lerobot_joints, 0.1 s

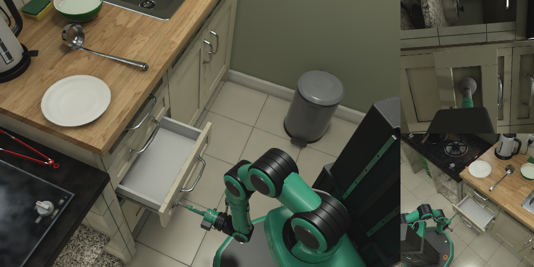R joints 68 78 61 56 -24 -104 -96, 320 -356 508, 71 -71 1, 0 1 100, 0. Torso joints 488. Camera 446 184 1715, -22 -54 -81, -94 35 2
{"j1.pos": 67.9, "j2.pos": 78.3, "j3.pos": 61.0, "j4.pos": 56.3, "j5.pos": -23.8, "j6.pos": -104.5, "j7.pos": -96.4, "grip.pos": 0, "t1.pos": 487.6}

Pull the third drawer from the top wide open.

{"j1.pos": 72.0, "j2.pos": 78.4, "j3.pos": 64.0, "j4.pos": 57.7, "j5.pos": -27.6, "j6.pos": -107.8, "j7.pos": -99.7, "grip.pos": 0, "t1.pos": 487.7}
